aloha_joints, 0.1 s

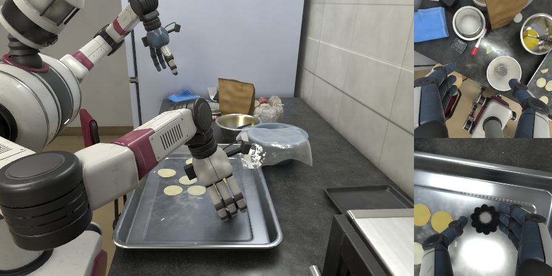R joints 117 46 90 108 76 78 -38, 671 -187 28, 36 7 -93, 20 -98 0, 58, tips 0 -39 145, 23 37 146, 0 37 147, -23 39 146. L joints 160 71 83 120 104 109 -19, 502 372 235, 29 13 -95, 40 -92 0, 99, tips 0 59 145, 23 -58 147, 0 -58 146, -23 -58 147. Torso joints 89. Camera 600 -813 460, 3 92 -40, 100 -4 0
[2.789, 1.247, 1.445, 2.088, 1.808, 1.899, -0.332, 0.79, 0.000, 0.059, 0.145, 0.023, -0.058, 0.147, 0.000, -0.058, 0.146, -0.023, -0.058, 0.147, 2.044, 0.804, 1.572, 1.880, 1.335, 1.368, -0.668, 0.46, 0.000, -0.039, 0.145, 0.023, 0.037, 0.146, 0.000, 0.037, 0.147, -0.023, 0.039, 0.146, 0.089]

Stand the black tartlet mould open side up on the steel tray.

[2.791, 1.248, 1.446, 2.088, 1.809, 1.900, -0.332, 0.79, 0.000, 0.059, 0.145, 0.023, -0.057, 0.147, 0.000, -0.057, 0.147, -0.023, -0.058, 0.147, 2.059, 0.804, 1.578, 1.878, 1.350, 1.378, -0.672, 0.51, 0.000, -0.042, 0.145, 0.023, 0.040, 0.146, 0.000, 0.040, 0.147, -0.023, 0.046, 0.146, 0.089]
